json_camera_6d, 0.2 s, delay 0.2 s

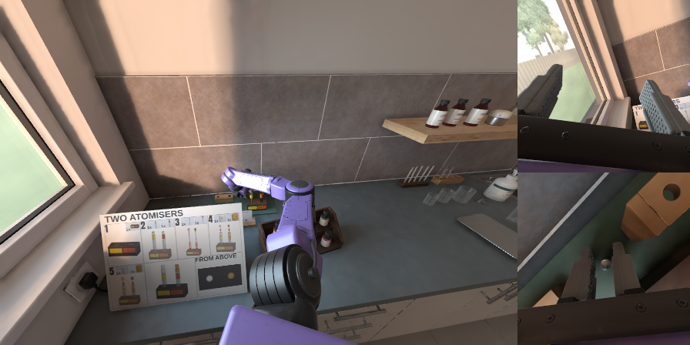R -76 128 945, 21 52 83, 89 26 -39, 24. L -321 128 -96, -29 -69 66, 78 22 58, 94. Base. Head -75 33. Camera 648, 0 -84 -54
{"right": {"position": [-0.076, 0.128, 0.945], "rotation": [0.412, -0.813, 0.411, 0.887, 0.255, -0.385], "gripper": 0.024}, "left": {"position": [-0.321, 0.128, -0.096], "rotation": [0.550, -0.685, -0.477, 0.783, 0.225, 0.581], "gripper": 0.094}, "base": [0.000, 0.000, 0.000], "head": [-1.304, 0.572]}

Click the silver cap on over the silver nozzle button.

{"right": {"position": [-0.076, 0.128, 0.945], "rotation": [0.412, -0.813, 0.411, 0.887, 0.255, -0.385], "gripper": 0.001}, "left": {"position": [-0.321, 0.128, -0.096], "rotation": [0.550, -0.685, -0.477, 0.783, 0.225, 0.581], "gripper": 0.094}, "base": [0.000, 0.000, 0.000], "head": [-1.304, 0.572]}
